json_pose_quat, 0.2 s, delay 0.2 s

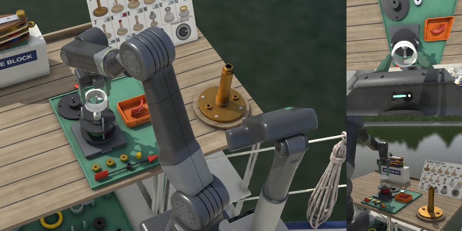R 576 90 218, 0 0 -100, 0 -100 0, 71. Base. Camera -602 515 1580, 56 -34 -76, -46 -89 6
{"arm": {"position": [0.576, 0.090, 0.218], "rotation": [0.001, 1.000, -0.002, 0.000], "gripper": 0.071}, "base": [0.000, 0.000, 0.000]}

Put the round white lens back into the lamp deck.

{"arm": {"position": [0.576, 0.089, 0.158], "rotation": [-0.001, 1.000, -0.002, 0.001], "gripper": 0.067}, "base": [0.000, 0.000, 0.001]}
